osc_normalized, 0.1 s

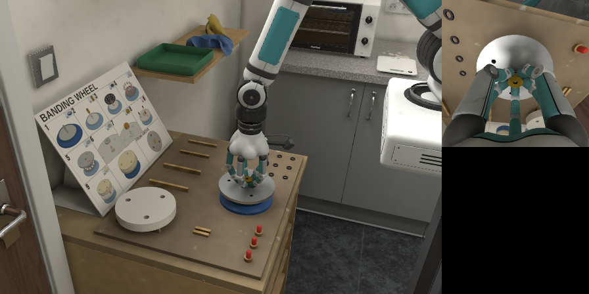R 466 100 924, 0 0 -100, 69 73 0, 20, tips 0 -18 147, 18 -5 146, 11 14 146, -11 15 147, -18 -5 146. Base. Camera 231 990 1562, 28 -81 -51, -94 -34 2

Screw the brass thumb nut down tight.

[0.000, 0.000, 0.000, -0.001, 0.000, -0.314, 0.93, 0.000, 0.000, 0.000, 0.000, 0.000, 0.000, 0.000, 0.000, 0.000, 0.000, 0.000, 0.000, 0.000, 0.000, 0.000, 0.000, 0.000, 0.000]
